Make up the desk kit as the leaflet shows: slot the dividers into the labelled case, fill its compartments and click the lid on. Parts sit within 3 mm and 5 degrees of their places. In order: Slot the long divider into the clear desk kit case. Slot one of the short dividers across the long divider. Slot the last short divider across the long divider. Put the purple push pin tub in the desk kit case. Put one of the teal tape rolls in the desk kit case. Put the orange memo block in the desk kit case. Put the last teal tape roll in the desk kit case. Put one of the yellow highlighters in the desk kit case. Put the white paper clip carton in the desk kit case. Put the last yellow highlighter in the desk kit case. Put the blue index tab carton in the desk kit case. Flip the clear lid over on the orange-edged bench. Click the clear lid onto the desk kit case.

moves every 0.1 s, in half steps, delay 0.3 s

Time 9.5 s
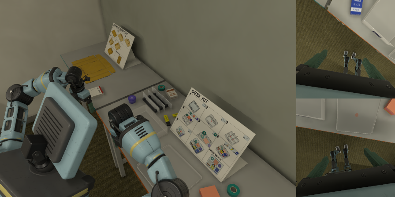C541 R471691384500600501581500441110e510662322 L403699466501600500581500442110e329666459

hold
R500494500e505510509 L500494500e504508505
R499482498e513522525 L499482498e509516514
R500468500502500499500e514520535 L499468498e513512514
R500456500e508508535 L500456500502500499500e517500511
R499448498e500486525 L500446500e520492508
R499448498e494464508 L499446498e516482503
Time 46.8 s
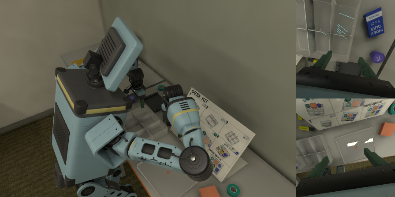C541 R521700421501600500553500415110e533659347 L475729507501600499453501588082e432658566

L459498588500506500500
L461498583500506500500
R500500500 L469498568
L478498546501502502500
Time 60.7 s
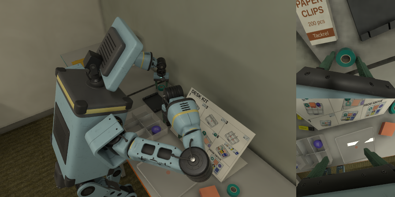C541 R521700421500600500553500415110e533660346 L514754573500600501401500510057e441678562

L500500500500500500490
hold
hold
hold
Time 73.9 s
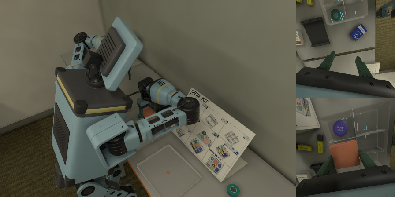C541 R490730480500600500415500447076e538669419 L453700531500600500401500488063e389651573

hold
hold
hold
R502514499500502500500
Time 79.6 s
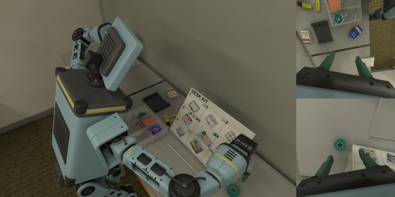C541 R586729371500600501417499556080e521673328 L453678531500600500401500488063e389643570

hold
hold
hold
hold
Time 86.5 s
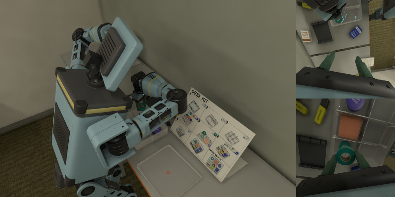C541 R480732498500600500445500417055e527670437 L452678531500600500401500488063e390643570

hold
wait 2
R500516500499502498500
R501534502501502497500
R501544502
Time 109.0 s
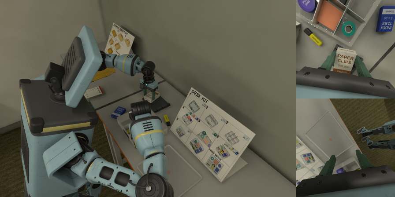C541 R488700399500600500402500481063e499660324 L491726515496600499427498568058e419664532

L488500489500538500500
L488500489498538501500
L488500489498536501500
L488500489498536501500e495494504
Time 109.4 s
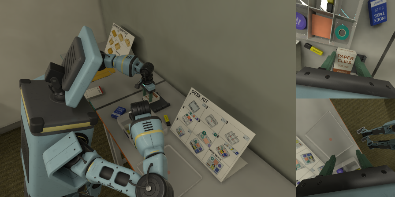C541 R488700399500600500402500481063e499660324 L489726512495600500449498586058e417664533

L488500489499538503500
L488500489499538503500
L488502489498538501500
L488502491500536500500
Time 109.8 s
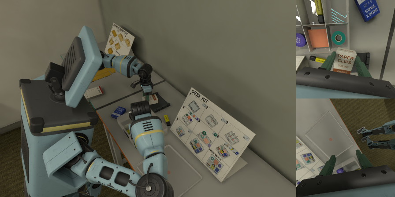C541 R488700399500600500402500481063e499660324 L486726510495600500476498597058e416664534

L488502489500536500500
L488500489498538501500
L488500489498538501500
L488500489501536502500
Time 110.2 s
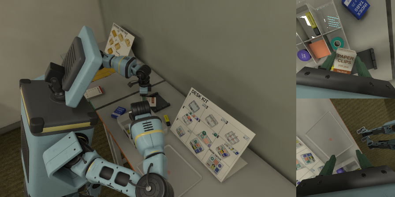C541 R488700399500600500402500481063e499660324 L483727508494600502505499600058e415664535

L488500489501536502500
L488500489500538500500
L488502491500534500500
L494502494500520500500
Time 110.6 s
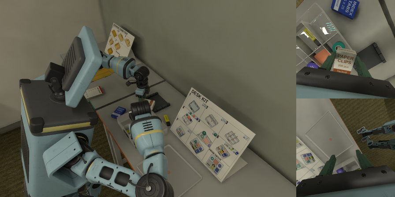C541 R488700399500600500402500481063e499660324 L480727505494600503534499594058e414664536

hold
hold
L495500498500516500500
L491500493500534500500
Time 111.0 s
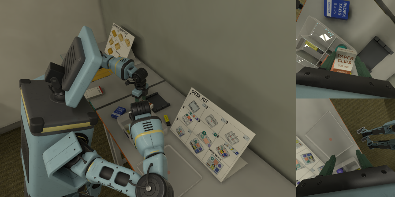C541 R488700399500600500402500481063e499660324 L478727503495600505555499584058e413664537

L488500489502538499500e496492501
L488500489502536499500
L490500491500536500500
L490502489501538502500
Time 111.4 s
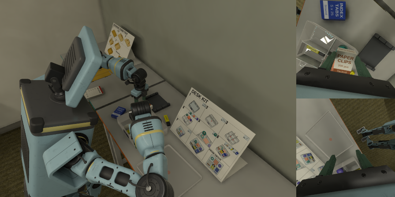C541 R488700399500600500402500481063e499660324 L477727503496600505565499576058e413664537

L488500489503538501500
L488500489500538500500
L488500489500536500500
L490500489500536500500
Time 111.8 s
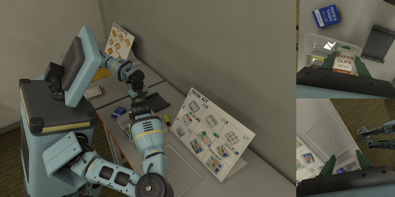C541 R488700399500600500402500481063e499660324 L475728500497600508584498554058e412663538

L490500491500538500500
L488502491500538500500
L488502489502536499500
L490500489502536499500e498492501
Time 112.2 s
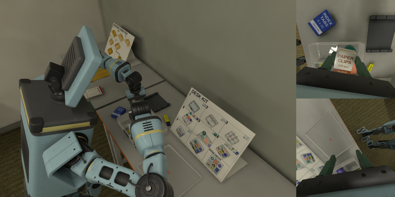C541 R488700399500600500402500481063e499660324 L472728498500600509596498528058e411664538

L490500489501538502500
L488500489501538502500
L490500489500536500500
L490500489500536500500
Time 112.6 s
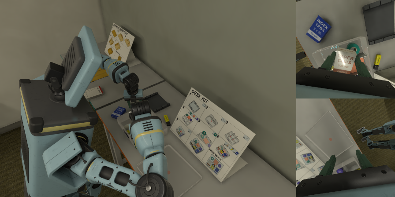C541 R488700399500600500402500481063e499660324 L470728496503599510600497499058e410663539

L488500489500538500500
L488502489502538499500
L488502489502536499500
L490500489501536502500
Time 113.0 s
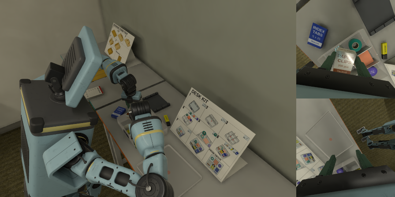C541 R488700399500600500402500481063e499660324 L468728493505599509595498470058e409663540

L490500489501538502500
L490502489500538500500e496496501
L488502489500536500500
L488500489500536500500
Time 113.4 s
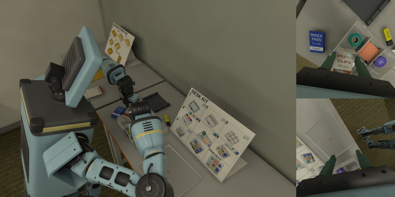C541 R488700399500600500402500481063e499660324 L465729491508599509583498444058e408664541

L490500491500532500500
L493500492502526499500
L496500495500516500500
hold
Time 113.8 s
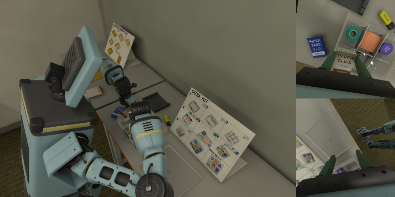C541 R488700399500600500402500481063e499660324 L462729488510599507563499423058e406663542

hold
hold
hold
hold
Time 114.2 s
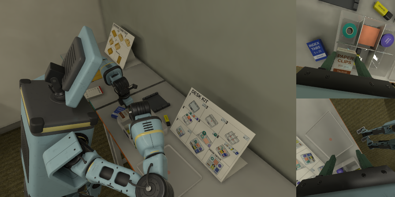C541 R488700399500600500402500481063e499660324 L462729487511599506553499415058e406664542

hold
L498512501503500501500
L499524503504502501500
L499528503
L500526500
L500526500
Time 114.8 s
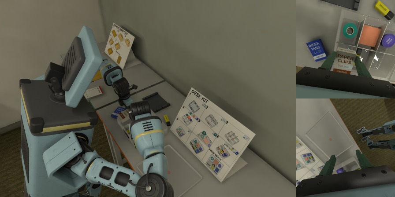C541 R488700399500600500402500481063e499660324 L461731488510599507553500415058e406664542

L500526500
L498526501
L500526500
L500526500e502508499
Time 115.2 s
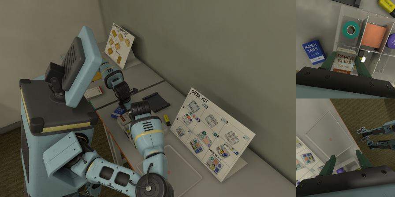C541 R488700399500600500402500481063e499660324 L461737488511599508552501415058e407667542

L500524500
L500520500
L497518499
L500510500
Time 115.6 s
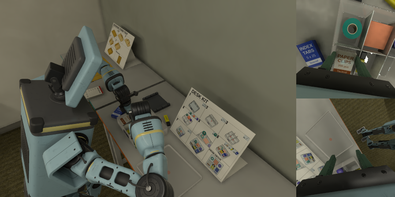C541 R488700399500600500402500481063e499660324 L461743488511599508552501415058e408670541

hold
L500500500
hold
hold
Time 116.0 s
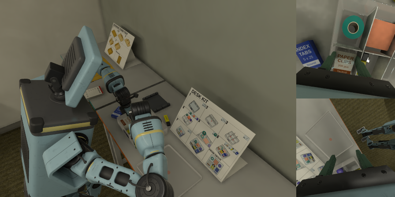C541 R488700399500600500402500481063e499660324 L461746488511599507552501415059e408672541

L501500502
L503500501
hold
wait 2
L500500500502500499510
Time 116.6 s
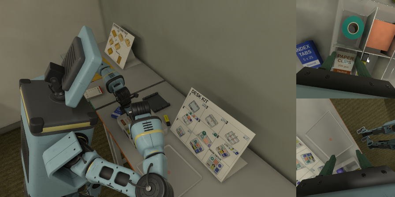C541 R488700399500600500402500481063e499660324 L462746488510599507552501415058e408672541

L500500500502500499504
hold
hold
L500500500500500500492
hold
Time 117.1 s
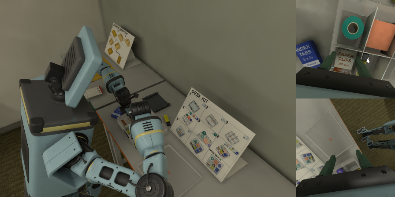C541 R488700399500600500402500481063e499660324 L462746488511599508552501415062e408672541

hold
hold
hold
hold
R509508526500500500485 L500470500
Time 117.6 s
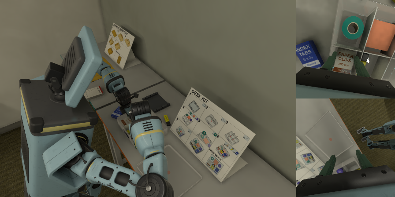C541 R488700399500600500402500481063e499660324 L462746488511599508552501415054e408672541

R518518557 L499436503
R525524578 L487416511
R529526589 L470412517499500503500
R528528592 L448422527497498503500e438456530
R529528594 L428436538496498506500e423468533
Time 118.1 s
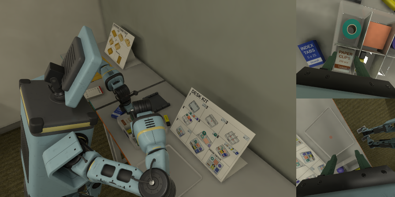C541 R490702405500600500402500481049e502660330 L462739488511599508552501415054e407669542

R529528596 L420442543494500508500e409476536
R529528596e511504587 L420444543494500506500e405480531
R530528593e506506585 L419446541496500506500
R530526593502498499500e501506587 L419446541496500508500
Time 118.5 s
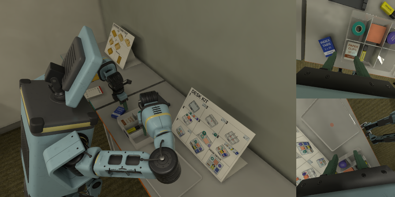C541 R496708425500600500402500481048e508661349 L450722494509599506553501415054e394660547

R531530595 L419448541496500508500
R531528595 L425450541496500506500
R530530593 L442462533496500506500
R531528595 L461474522498500505500
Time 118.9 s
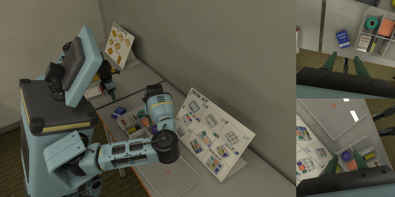C541 R503715446500600500402500480048e510662369 L432710503504600503553500415054e373656553

R531528595 L481486511
R530528593502500499500
R528526586
R525522578
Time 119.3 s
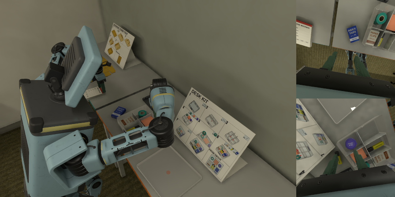C541 R509721467500600499402500480048e506666390 L419701510501600500553499415054e356657554

R522518564
R518516551
R511510532
R507504513
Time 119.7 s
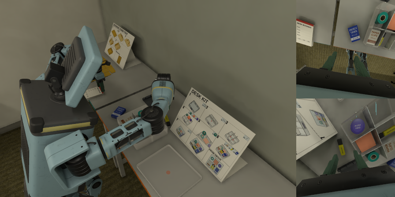C541 R515727485499600499402499480048e497671411 L418700510501600500553500415054e356657554

L499500498
hold
hold
hold
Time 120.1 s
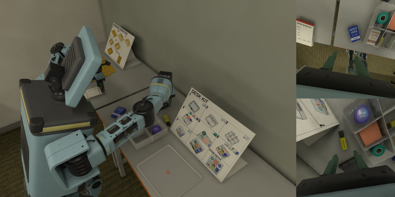C541 R518729493500600500402500480048e488673422 L418700511501600500553500415054e356657554

hold
R500504500
R500524500
R502548499
R504564499
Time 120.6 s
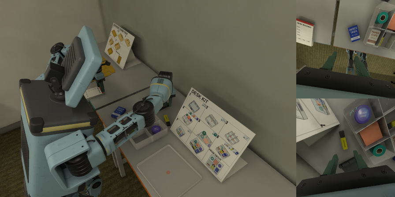C541 R518729493500600500402500480048e488673421 L418700510501600500553500415054e356657554

R504572499501502502500
R504568499
R502556499
R501544502
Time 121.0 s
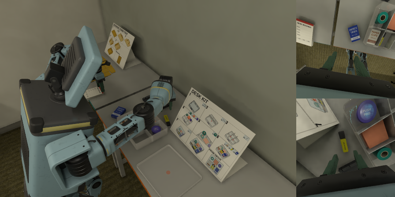C541 R518738492500600500402500480048e488678422 L418700510501600500553500415054e356657554

R502536499
R500518500
R500506500
hold
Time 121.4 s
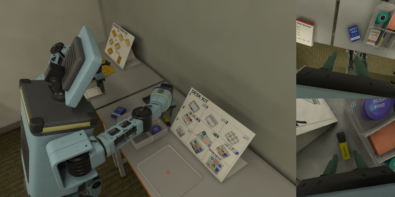C541 R519751492499600500402499480048e484685424 L418700510501600500553500415054e356657554

hold
hold
R500500500500500500460
R500500500500500500460
R500500500500500500460
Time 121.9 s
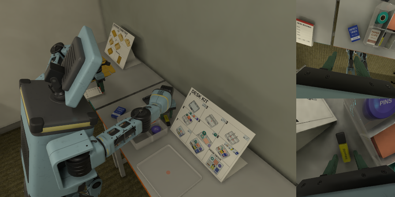C541 R519754492500600500402499480048e484686425 L418700510501600500553500415054e356657554

R500498500500500500469
hold
hold
hold
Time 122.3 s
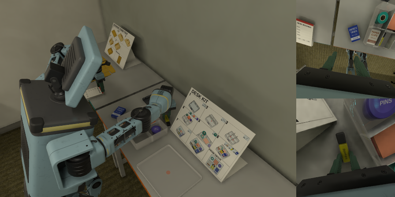C541 R519754492500600500402500480023e484686425 L418700510501600500553500415054e356657554

hold
R500468500
R500432500
R499408498
R496404495
R487422492500492500500
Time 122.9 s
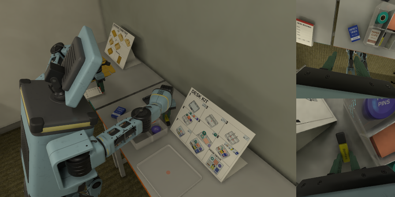C541 R519751492500600500402500480023e485685424 L418700510501600500553500415054e356657554

R476452487501480502500
R473476482501472502500
R473488482501466502500
R468498481501462504500
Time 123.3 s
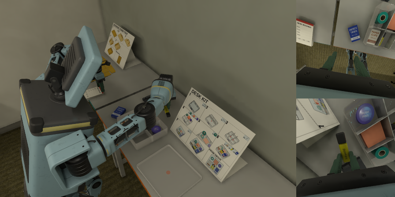C541 R518731492500600500402500478023e490674419 L418700510501600500553500415054e356657554

R464502481501462504500
R463502479501462504500
R465502478501462504500
R465504478499464503500
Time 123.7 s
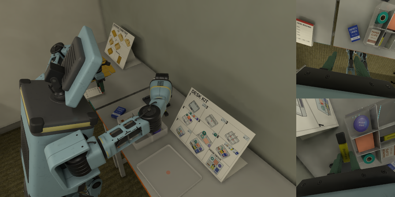C541 R511728488498600501411499454023e496672412 L418700510501600500553500415054e356657554

R463504479499464503500
R463504479501462504500
R465504478501462504500
R464502476501464504500
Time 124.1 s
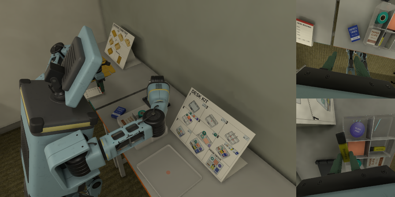C541 R503729483496600501428498431023e500672406 L418700510501600500553500415054e356657554

R463502479501464504500
R463502479501462502500
R463502479501462502500
R465502478501464504500
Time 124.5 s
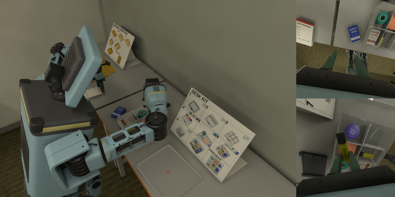C541 R495730478494600500451497413023e502673401 L418700510501600500553500415054e356657554

R465504478501464504500
R465504478501462502500
R465504478501462502500
R463504479501464504500
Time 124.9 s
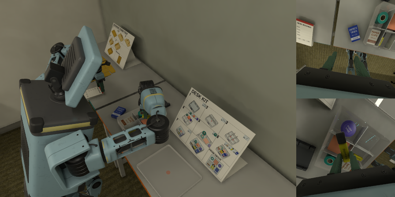C541 R487730474492600499478497403023e504674398 L418700510501600500553500415054e356657554

R463502479501464504500
R465502478501462504500
R465504478501462502500
R464504476501464502500
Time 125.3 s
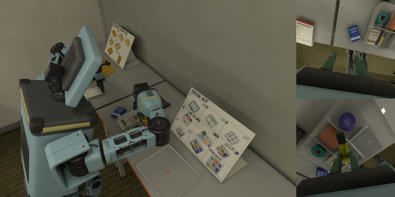C541 R479731469491600497507498400023e504675396 L418700510501600500553500415054e356657554

R465502478501464502500
R470502481501468504500
R476502485499474503500
R486502490499486503500
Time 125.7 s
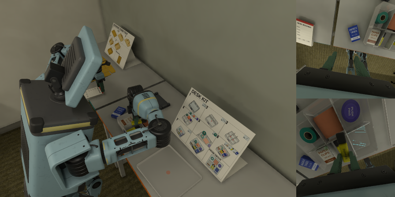C541 R471732464490599496535499406023e505676395 L418700510501600500553500415054e356657554

hold
R500500500500500500500
hold
hold
